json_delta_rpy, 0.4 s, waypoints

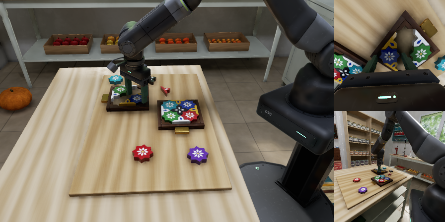R 530 -389 51, 0 0 -100, 30 -95 0, 70. Base. Camera 839 334 566, -42 -68 -60, -86 51 1

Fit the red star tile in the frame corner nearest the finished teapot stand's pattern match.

{"arm": {"position": {"x": 18.3, "y": 46.1, "z": 18.4}, "rotation": {"roll": 0.1, "pitch": 0.0, "yaw": -1.4}, "grip": 0.70}, "base": {"forward": -0.2, "left": -0.1, "turn_left": 0.0}}
